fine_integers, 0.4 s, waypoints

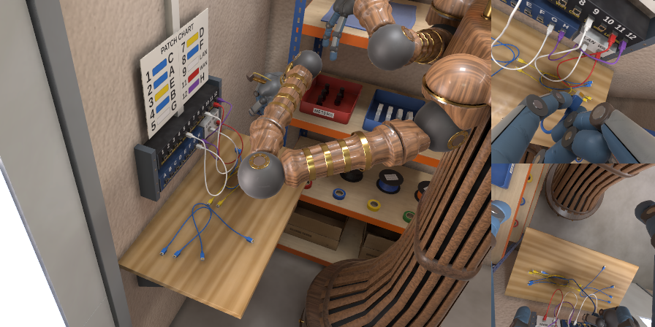R 356 -165 592, -19 15 -97, 43 90 5, 195, tips 0 -110 179, 109 0 179, 0 109 179, -109 0 179. L 606 27 396, 54 -19 -82, 75 -33 57, 0, tips 0 -21 149, 14 -1 182, 0 24 105, -14 -1 182. Base. Camera 266 1226 1254, 22 -72 -66, -94 -34 5
35559,-16550,59201,-6406,-28414,-1502,19540,0,-10965,17890,10941,2,17898,1,10946,17896,-10943,2,17897,60622,2745,39603,21735,14474,4958,0,0,-2118,14870,1429,-119,18196,0,2394,10470,-1361,-129,18219,0,0,0

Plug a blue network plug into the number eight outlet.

35535,-16534,59221,-6407,-28415,-1507,19540,0,-10955,17894,10935,2,17900,1,10935,17900,-10935,2,17900,62578,2281,48810,20838,14991,5271,0,0,-2624,14256,-82,-125,17409,0,2543,11132,157,-113,17421,-4,1,0
